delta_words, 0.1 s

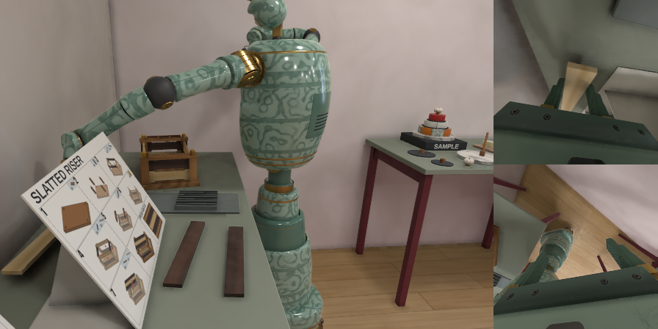R 43 113 1852, 1 100 1, 55 -1 83, 110. L -488 442 858, 1 85 -53, 100 0 2, 41. Base. Camera 485, 1 31 95, 100 -4 0

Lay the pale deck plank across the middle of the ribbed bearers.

R right 0 L left 1 up 18 away 23 close 10 B500500500
